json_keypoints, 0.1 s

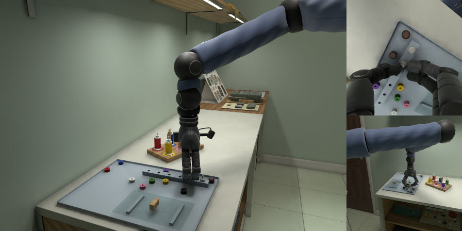R 649 -443 33, -2 2 -100, -43 90 3, 13, tips 0 -19 159, 15 17 160, -15 17 160. Base. Camera 408 299 450, 36 -90 -26, -93 -37 -1
{"arm": {"points": [651.3, -445.9, 152.8, 656.4, -457.8, 32.4, 642.4, -428.3, 33.3], "thumb": [0.0, -18.5, 158.8], "index": [15.2, 16.7, 159.8], "middle": [-15.2, 16.6, 159.7]}, "base": [0.0, 0.0, 0.000]}

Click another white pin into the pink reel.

{"arm": {"points": [651.5, -445.8, 153.8, 656.4, -457.0, 33.4, 643.0, -428.8, 34.2], "thumb": [0.0, -16.4, 158.7], "index": [15.2, 14.7, 159.8], "middle": [-15.2, 14.6, 159.7]}}
